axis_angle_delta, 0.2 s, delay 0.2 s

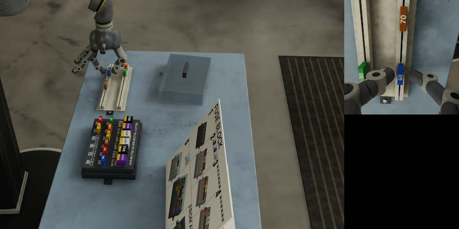R 394 32 895, 0 0 -100, -100 9 0, 21, tips 0 -23 175, 30 119 162, 0 21 178, -30 123 159. Camera 574 -1607 2027, 3 77 -64, 100 -4 0

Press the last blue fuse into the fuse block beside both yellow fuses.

position: 0.0 0.0 0.0; gripper: 1.0; thumb: 0.0 0.5 0.0; index: 0.0 0.6 -0.6; middle: 0.0 -0.7 0.0; ring: 0.0 0.2 -0.2
